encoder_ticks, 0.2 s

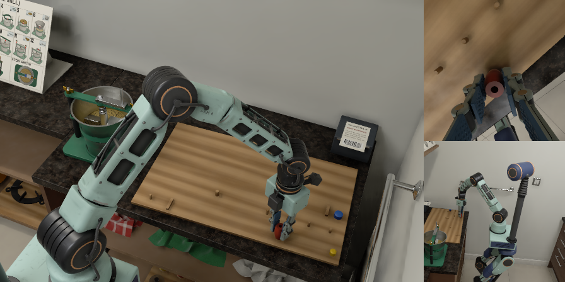R joints 24 41 -28 98 24 47 -35, 401 -363 868, 0 -1 -100, -46 -89 1, 25. Torso joints 337. Base. Camera -432 -477 2013, 66 25 -71, 38 -92 2
2321,2516,1734,3160,2324,2583,1648,25,337,0,0,2048

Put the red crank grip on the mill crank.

2321,2516,1734,3160,2324,2583,1648,0,337,0,0,2048
